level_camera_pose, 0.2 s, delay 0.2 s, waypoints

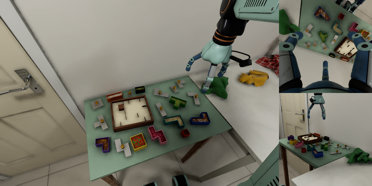R 256 355 388, 0 100 0, -98 0 -21, 128, tips 0 -72 147, 62 36 147, -62 36 147. Base. Camera 638, 0 76 65, 100 0 0
R564589347500600500402500479128t500500500i500500500m500500500 B500500500

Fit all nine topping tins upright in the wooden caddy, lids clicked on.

R569596352500600500403500478102t500510500i486491500m514491500
